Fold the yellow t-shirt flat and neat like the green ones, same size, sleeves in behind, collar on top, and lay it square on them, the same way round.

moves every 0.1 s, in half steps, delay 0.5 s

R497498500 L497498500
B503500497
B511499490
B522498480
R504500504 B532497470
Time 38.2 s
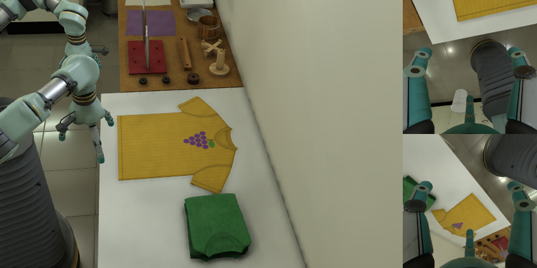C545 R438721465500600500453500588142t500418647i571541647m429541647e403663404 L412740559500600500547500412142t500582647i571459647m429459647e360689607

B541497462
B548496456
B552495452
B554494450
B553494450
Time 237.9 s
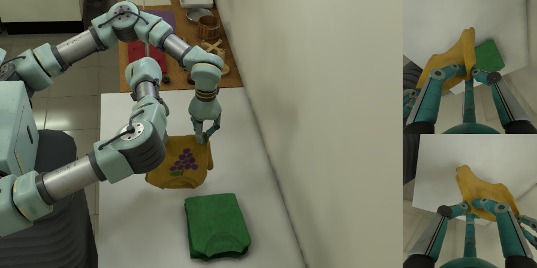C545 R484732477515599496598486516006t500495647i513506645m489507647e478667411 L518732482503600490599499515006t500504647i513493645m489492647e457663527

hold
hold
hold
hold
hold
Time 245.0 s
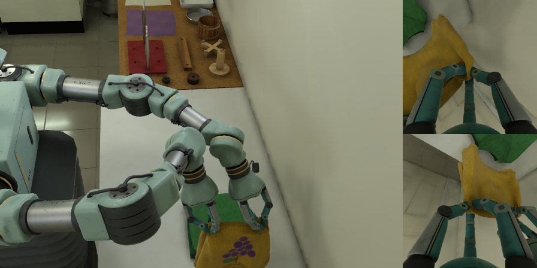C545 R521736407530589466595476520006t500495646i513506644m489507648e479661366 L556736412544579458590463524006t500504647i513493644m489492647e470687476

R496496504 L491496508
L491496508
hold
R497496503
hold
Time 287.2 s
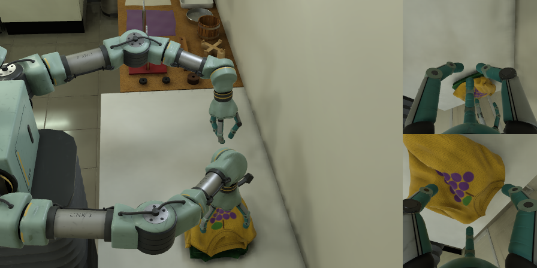C545 R534766437503600500516499401127t500428646i562536646m438535647e488699382 L537759512511597481597494525029t500522647i519489647m480489647e461689533

R494488500
hold
hold
hold
R497496500
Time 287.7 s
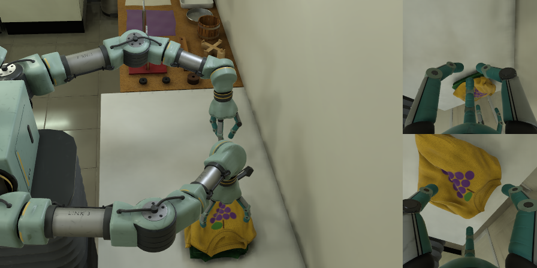C545 R534761438505600500516500401127t500428646i562536646m438535647e488695381 L537759512511597481597494525029t500522647i519489647m480489647e461689533

hold
R497496503
hold
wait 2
R491496502499494499500t500504500i496497500m503499500 Lt500504500i503498500m497498500
R486496505499488499500t500512500i489493500m510495500 Lt500509500i508496500m493496500
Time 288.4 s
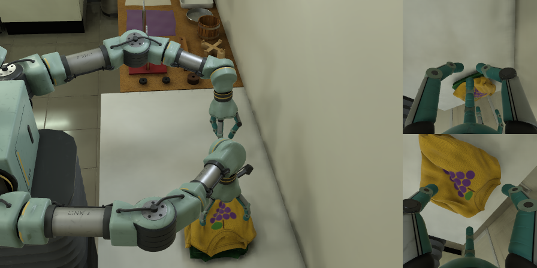C545 R533760438505600500516500401127t500428646i562536646m438535647e488695381 L537759512511598481597494525029t500522647i519489647m480489647e461689533

R481494509497484500500i489494500m510495500 Li507496500
R480494508496482501500t500508500i489494500m510494500
R480496510496478501500t500504500i489494500m510494500
R477496510496476501500t500504500i489494500m510494500
R477498513496476501500t500506500i489494500m510494500
R475496515496476501500t500508500i489494500m510494500
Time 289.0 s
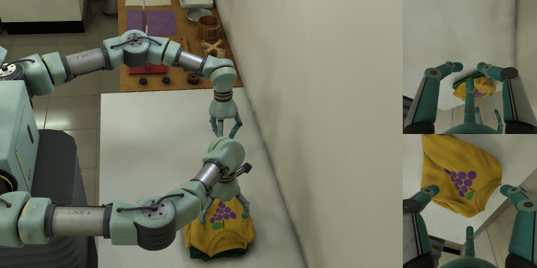C545 R532760439505600500520499402112t500436647i555532646m444532647e488694382 L537759512511598481597494525039t500528647i524487647m476486647e461689533

R475498515496474501500t500509500i490494500m510494500 L496498493
R475496515494472503500t500508500i490494500m510494500 L498500486499500499500
R474498516494470503500t500512500i496498500m510494500 L499502479499502499500
R474498516493470501500t500512500i496498500m505497500 L500502476497502497500
R474500516494468500500t500512500i497498500m504498500 L501504475
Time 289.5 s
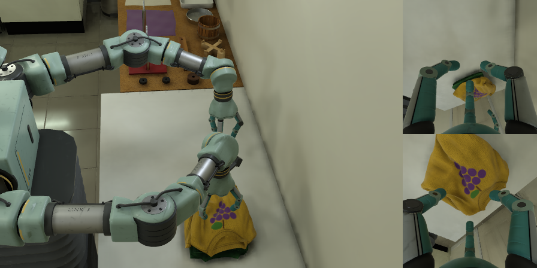C545 R528759442504600497537496407083t500445647i539523646m458524647e488693384 L537759512511597481597494525046t500531647i527485647m474485647e461689533

R474500516493468501500t500501500i496498500m504498499 L500504473497502497500
R475500517494466503500t500505498i489493497m511494496e498506521 L500506470
R477502516494468503500t500501500i499499500m502499500 L500506467497502497500
R477504516494466503500t500509499i494496498m506496498 L501506466
R475504517493466501500t500501501i505503502m495503502 L503506465497502497500
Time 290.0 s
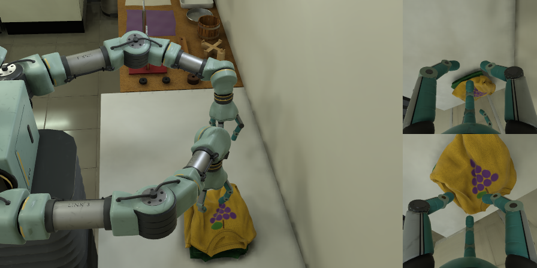C545 R523759446504600494557492418054t500462647i529517646m471517647e487691387 L538759509512597479597493524046t500531647i527485647m474485647e461690532

R477504516493466501500t500501500 L503504465496502498500
R478504517493466501500t500499501 L502506463496502498500
R481504518494466503500i502501500 L502506463497502497500
R481504518494466503500 L503508462497504497500
R482506513494468503500 L503508462
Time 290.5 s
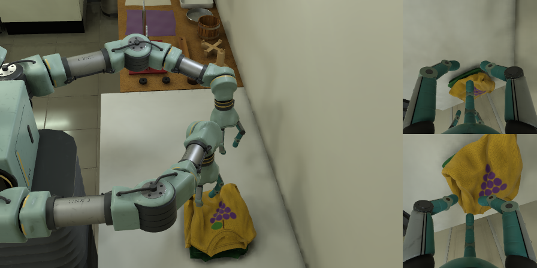C545 R518760450505599490576490436038t500470646i522513645m478512645e487690392 L539762502513597478597492523046t500531647i527485647m474485647e463691529

R481506515493468501500 L503506462496502498500
R484508515494468500500 L502506463497502497500
R484508515494468500500 L502506463497502497500
R485508514496470501500 L502506463497502497500
R487508512494470503500 L503506465497502497500
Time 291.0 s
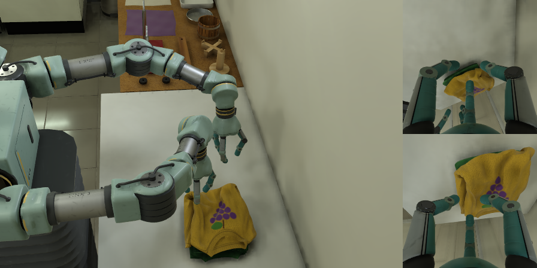C545 R514762454507599486591488459046t500469647i527515647m473515647e486689397 L540764494514596475597491521046t500531647i527485647m474485647e464694525

R490510512494472503500 L501506466497502497500
R490510512494474503500 L501506466497502497500
R491508511496476501500 L501504469496502498500
R490508509496476501500 L501504472
R491506508497476500500 L500504473497502497500
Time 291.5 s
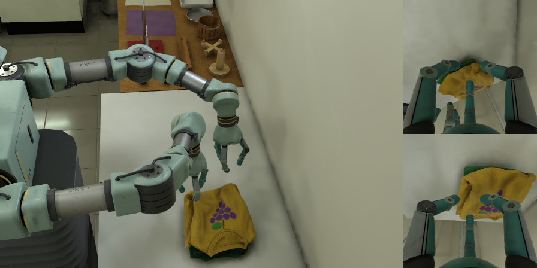C545 R511764457510598484598487483046t500469647i527515646m473515647e485689402 L542766486515595472598490519046t500531647i527485647m474485647e466696521

R491506508497478500500 L501504475
R493506507497482500500 L500502476499502499500
R493506507496484501500 L499500479
L496500487499500499500
L497498494499500499500
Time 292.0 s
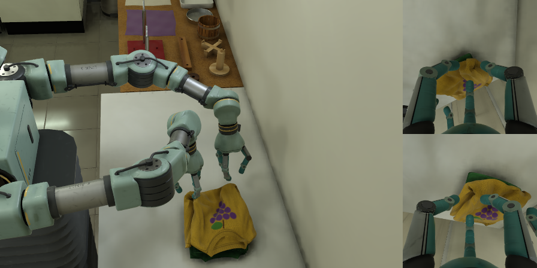C545 R509767460512598482599489504046t500469647i527515646m473515647e485689406 L543768479516594470598489518046t500531647i527485647m474485647e467698517

hold
L496496498
hold
hold
hold
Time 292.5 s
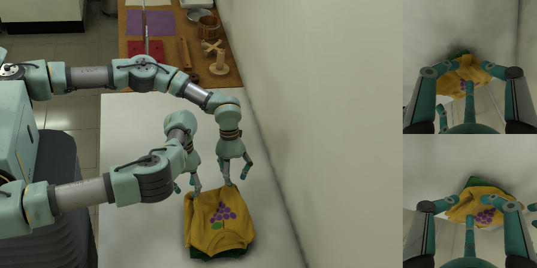C545 R508768462513597481598490517046t500469647i527515646m473515647e484690408 L544769475517593468598488517046t500531647i527485647m474485647e468699515

L494496500
R499498496
L496496501
hold
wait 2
R497498497500496500500t500497500i502502500m498501500 L494496497t500503500i503498500m496498500
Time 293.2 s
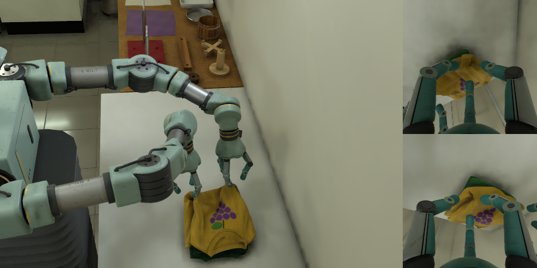C545 R508768462513597481598490516046t500469647i527515646m473515647e484690408 L544769475517593468598488517046t500531647i527485647m474485647e468699516

R497498497500494500500 L496496496t500504500i504498500
R499498496500490500500i502501500m498501500 L497496494i503498500
R499496496501488501500 L498496491
R499498496501482501500 L498498489
R497500494501480501500 L499500487
R499504493501478501500 L499504487
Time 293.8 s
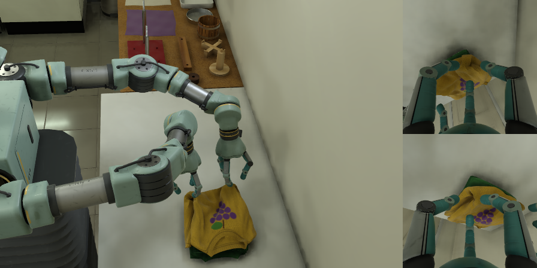C545 R508769462514597481598490518048t500468647i528516646m472516647e484690407 L544769475517593468598488517049t500533647i528484647m472484647e468699515

R499510493501478501500 L499510487
R499518493501478501500 L499516487
R497524494501480501500 L500522489
R499528496500484500500e502528493 L499526490
R499530496500488500500e502532496 L498528491
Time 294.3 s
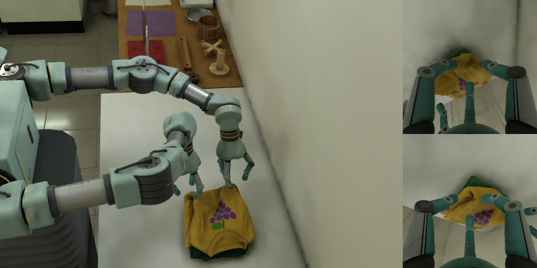C545 R508769461515597483595491529051t500466647i529517647m471517647e485689405 L545769474517593468598488517054t500535647i530483647m470483647e468700513

R497534497500492500500 L496530496
R497534497 L496530498
R499534499500498500500 L496530498
R499532499 L493528498
R499528499 L493524498
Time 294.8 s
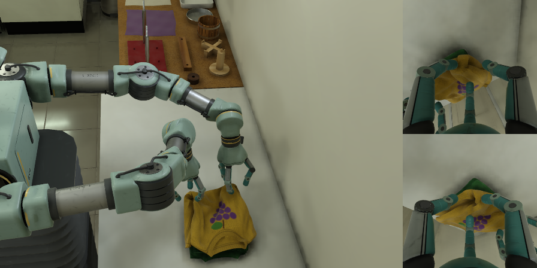C545 R509774460516598486590491543051t500466647i529517647m471517647e485693403 L546774471517593468598489517054t500535647i530483647m470483647e469704509

R496522498 L494520500
R497518497 L494516500m500500499
R496518496 L494510497
Lm501499500
L496504498m501498500
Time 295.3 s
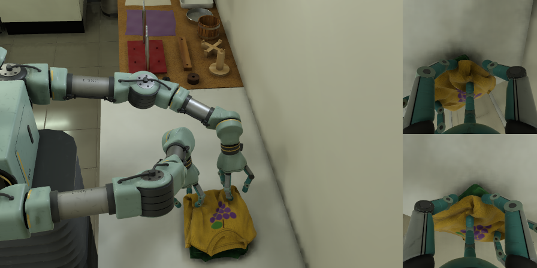C545 R509782460516598487588491546051t500466647i529517647m471517647e485699404 L546781471517593468598489517054t500535647i530483647m470483647e469709506

R499512496m503500501
Lm502498501
Ri499499501 Lm502498501
Rt500505500i500500501m501502501 Lt500496500m504499501
Rt500506500m500502501 L494502497t500495500m505501500
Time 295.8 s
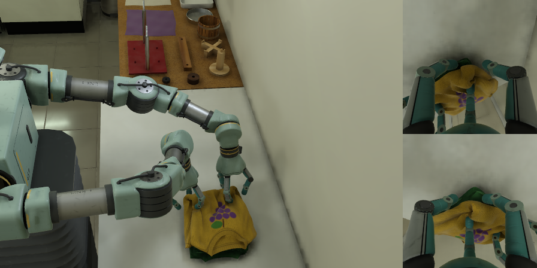C545 R509784461518598487588490546054t500466647i530517646m469517646e485700404 L546784471517593468598488517054t500535647i530483647m469484646e469711504

R500510494t500506500 L493502495t500495500m505501500
R502508493t500506500 L493502495t500495500m505501500
Rt500506500m500501501 L493502495t500495500m505501500
R503508492t500506500i500501500 L493500495t500495500m505501500
Rt500506500 L495500494t500495500m505501500
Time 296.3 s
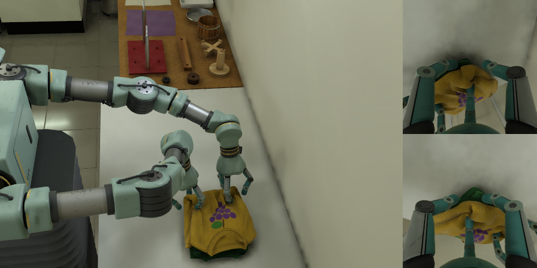C545 R509784461518597487588490546051t500470647i530517647m468517646e485700405 L546784471517593467598488517052t500532647i530483647m469484647e469711504

R505506493t500506500 L495500494t500495500m501499500
R505504493t500506500i499500500 Lt500495500
Rt500506500 L495502494t500495500
R506502495t500506500i499500500 L495500494t500495500
Rt500506500 L495500494t500495500m501501500
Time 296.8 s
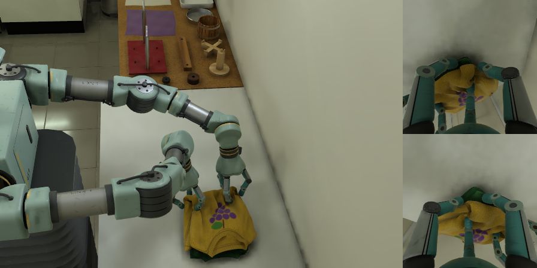C545 R509784460517598487588491546046t500479647i531517647m467514646e485700404 L546784470517593467598488517046t500524647i532484647m471485647e469710505

R506502495t500507499 L496500493t500495500
R504502496t500508499 L495500491t500495500
R506502495t500504498i497500499m503504500 L495498491t500495500m502501499
R506502495t500508496i490495498m509498499 L493498493t500495500i497498500
R506502495m509498499 L493496493t500494500
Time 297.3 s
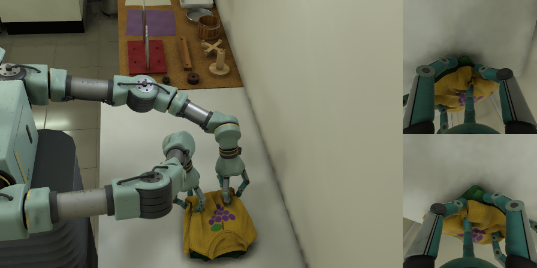C545 R510784459517598486588491546042t500486648i533517647m466513646e485700404 L545783470517593468598488517044t500517647i534485647m469482647e469710505

Lt500494500m501500500
R502502496 Lt500494500
Rt500503499i492497498m505501500 Lt500494500
Rt500504499i492497498m505502500 Lt500497498i494500499m504503499
Rt500505498i492496497m506501499 Lt500491495i485505496m513509496
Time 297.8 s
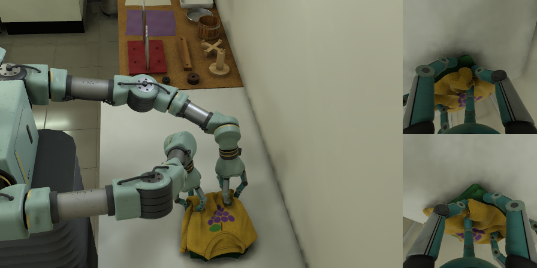C545 R511784459517598486588491546034t500493646i531517647m471513645e485699403 L545783469517593468598488517040t500509647i534484647m468482647e469710505

Rt500505498i491495498m507500499 Lt500487491i477510492m521514492
Rt500505498i493496498m507498499 Lt500486491i475511491m522513491
Rt500505498i494497498m508497498 Lt500491494i482507493m517509493
Rt500506498i494497498m509496498 Lt500493497i491503497m514509495
Rt500506497i493496497m510495497 Lt500493496i494503498m515510494
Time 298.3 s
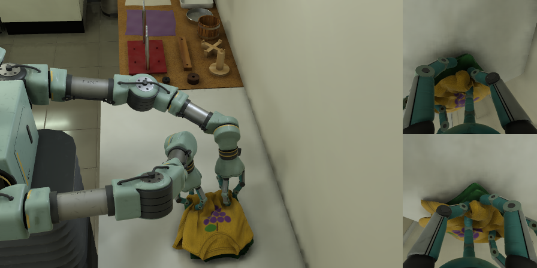C545 R511784459517598487588491546021t500498644i523513645m476511644e485699403 L545783468517593468598488517032t500501645i532485647m469482646e469710506

Rt500506497i493495497m511494497 Li493503498m516510494
Rt500507496i492495497m512493496
Rt500508496i491494496m513492495 Li493503497
Rt500509495i490494495m514492494 Lm516510493
Rt500510494i489493494m515491493 Lt500492495
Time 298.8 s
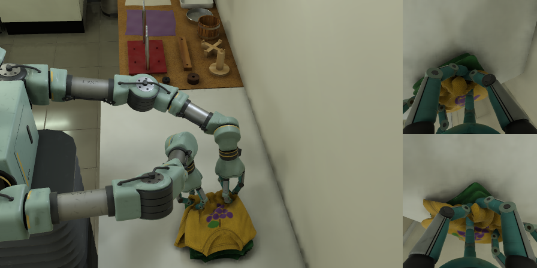C545 R511784459517598486588491546015t500503643i517510643m480512644e485699403 L545783468517593468598489517015t500492642i512494641m479487644e469710505

Rt500511494i488492494m515490493
hold
Rm515490493
Rt500511493i487492493m516490493
R497502500 Li493503496
R497496500 L496496501
R496490498501500501500 L496488501
R496484498 L496482501
R496478498503502500500 L496476501503500500500
R496474498t500509494i490493495m513491494 L496472498t500497498i498500500m510507496
R496470496t500505498i496497499m506495498 L496470496t500501501i503497502m504504499
R495470494t500503498i498498499m504496498 L496468496503500497500
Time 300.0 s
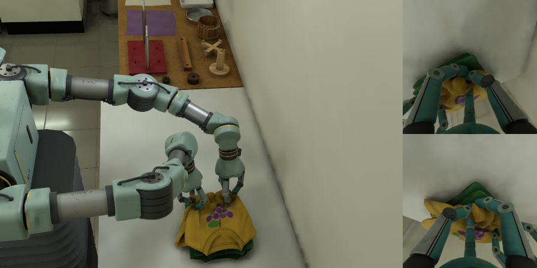C545 R511783458517598486588491546014t500504644i516510644m481512644e485699403 L545783468517593467598489517014t500492642i512494641m480487644e469709506

R496468493500502500500t500504498i497498499m505496498 L494468497i502498501m506504498
R497468494 L496466496
R497466494501504499500 L495466494503498500500t500499499
R497464494 L496466493
R496464493503502500500 L496464493
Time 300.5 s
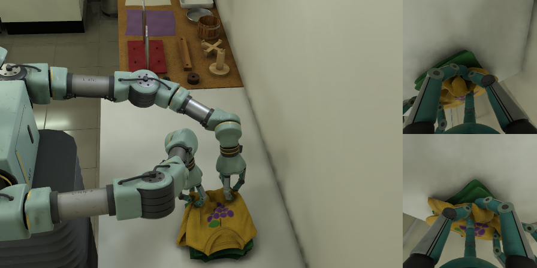C545 R511778458517598488589490545014t500504645i517510644m481512645e486695401 L545778467516594469598488517016t500493643i514493643m479488645e469705507

R496462493503502500500 L496462490
R496462493 L495462491501500499500
R496460493501504499500 L495460491
R498460491 L496460493503500500500
R498460491e499484487 L496460490
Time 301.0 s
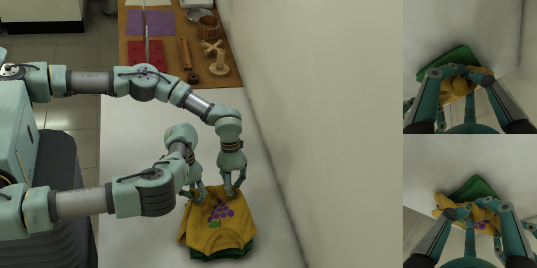C545 R511772457517598488590490543015t500504645i517510645m481512645e486690399 L546771467517594471598487517016t500494643i515492643m479488645e470700508

R498460491501502499500 L498460489503500500500
R496460490 L496460490
R496460490501504499500 L496460490
R498460489 L495458488501500499500
R498460489501504499500 L496460487503500500500
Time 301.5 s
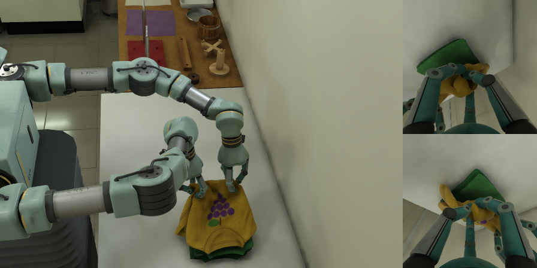C545 R511763456517598489590489541015t500504645i517510645m481512645e486684396 L546763465518594472598487517016t500493643i515492643m479488645e470694507

R496460490 L496458487
R496460490503502500500 L496460487503500500500
R498460489503502500500 L496460487
R498462489 L496462487501500499500
R496462487501504499500 L495464486501500499500
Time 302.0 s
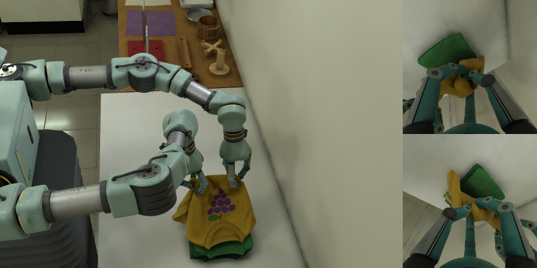C545 R511755454518598490591488540015t500504645i517510645m481512645e485679392 L546754463518595473598487517016t500493643i515492643m479489645e470689505

R496464487 L495464486
R498462489 L495462486503500500500
R498464489500502500500 L496464487503500500500
R498466489501502499500 L496466487
R498468489 L495468486501498499500
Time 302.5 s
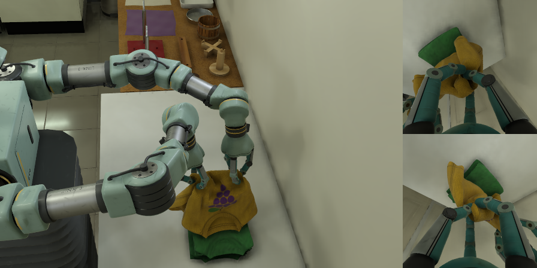C545 R511746451518598491592487538015t500504645i517510645m481512645e485673389 L546746460518595475598486517016t500493643i515492643m479489645e470684502

R498468489501502499500 L493468487
R496470490 L493470487501500499500
R496470490500502500500 L495470488
R496474490500502500500 L495472488503500500500
R499474490 L496474490
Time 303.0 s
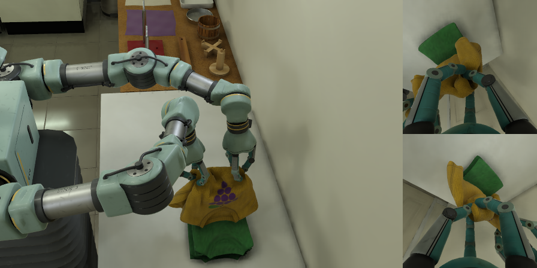C545 R511739449519598492592486536015t500504645i517510645m481512645e483668386 L547739457518595476598486517016t500493643i515492643m479489645e470680497

R499476490501502499500 L496478490
R498478491 L495480491501500499500
R496482493 L493482493
R496488496500502500500 L493486495
hold
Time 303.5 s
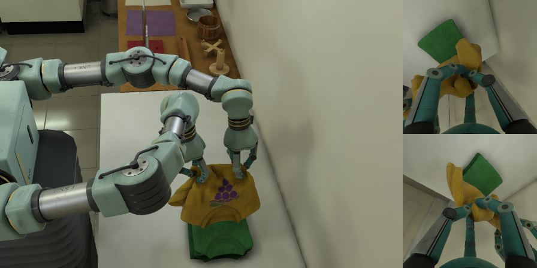C545 R511733446519598492593485535015t500504645i517510645m481512645e482664383 L547732454518596478597485517016t500493643i515492643m479489645e470677492

R497496500
hold
hold
hold
hold
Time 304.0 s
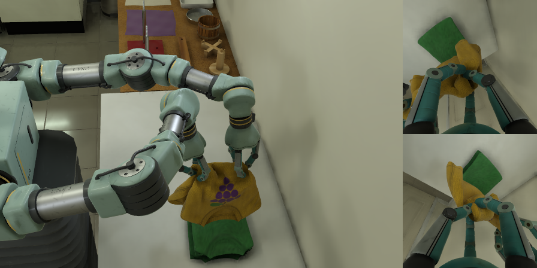C545 R511729445519598492593485533015t500504645i517510645m481512645e481663382 L547729452519596479597485517016t500493643i515492643m479489645e469676489

R497496503 L491498502
L490498504
R497498503
hold
R496498501
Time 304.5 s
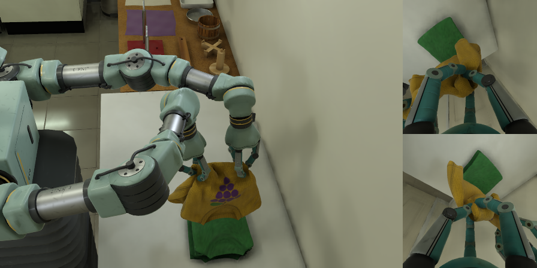C545 R511729445519598492593485533015t500504645i517510645m481512645e481662382 L547729452519596479597485517016t500493643i515492643m479489645e469676489

hold
hold
hold
hold
hold
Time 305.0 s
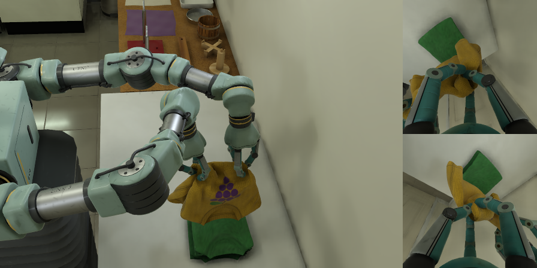C545 R511729445519598492593485533015t500504645i517510645m481512645e481663382 L547729452519596479597485517016t500493643i515492643m479489645e469676491

hold
hold
hold
hold
R491498508 L487498509501500501500
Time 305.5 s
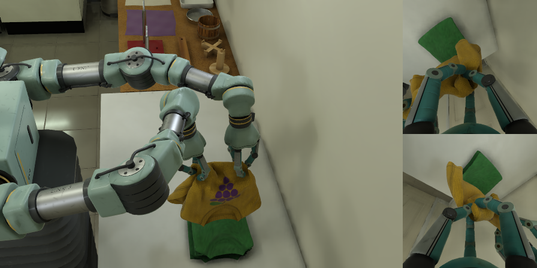C545 R511729445519598492593485533015t500504645i517510645m481512645e481662382 L547729452519596479597485517016t500493643i515492643m479489645e469676491

R485498519501500501500e505514514 L481498520
R478498529 L475498532504500502500
R473496536504502502500 L473498536506500503500
R470496538 L470498538507500505500
R469498540504502502500 L469496540507500505500
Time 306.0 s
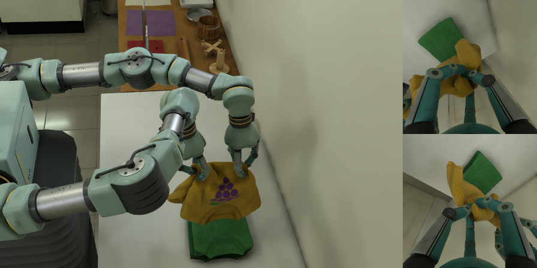C545 R510729445519598492593485533015t500504645i517510645m481512645e481662382 L547729452518596479597485517016t500493643i515492643m479489645e469675491

R466498542503502503500 L467496544507500505500
R466498545503504503500 L466498545507500505500
R463498548503502503500m506495498 L465498548507500505500
R464498549504502502500 L464498549508500506500
R461498549504502502500 L463496551508498506500
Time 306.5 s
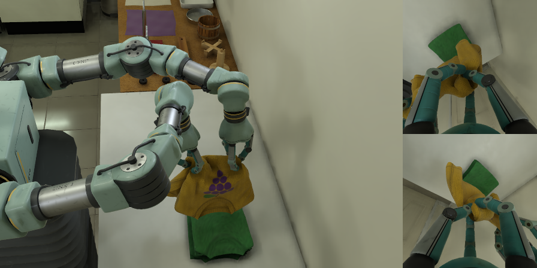C545 R505729453518598494594485532015t500504645i517510645m481512645e482664388 L541729460516597483598487516016t500493643i515491643m479489645e468672501

R461496549504502502500i496497498 L463496551508498506500
R461496549503502503500 L463496551508500506500
R461496552504502504500 L463498551508500506500
R461498552504504504500 L464498549510500505500
R461498549 L463498548510500505500
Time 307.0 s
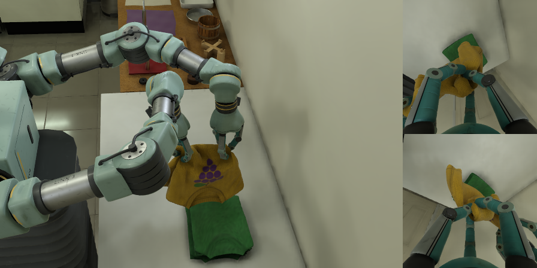C545 R497729464516599496594486530014t500504645i517510645m481512645e481664396 L534729471512599489598490516016t500494643i515491643m479489645e464668512

R464498547504502502500 L466498545508500506500
R464498544504502502500 L466496545508500506500
R466498542504502502500 L469496543508500506500
R469498540504502502500 L470496538507500505500
R470496536504502502500 L472496537507500505500
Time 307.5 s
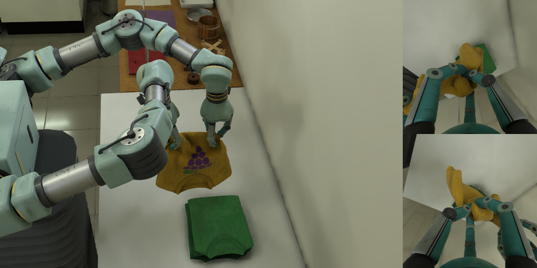C545 R489729476513599498596488527014t500503645i517509645m481512645e479665407 L526729483509600495598492515016t500494643i515492643m479489645e460664521

R473496533e493516531 L473498533507500505500
R475496529503502503500e493514528 L478498529
R478498523e493512525 L481498523506500503500
R485498514 L487496515
hold
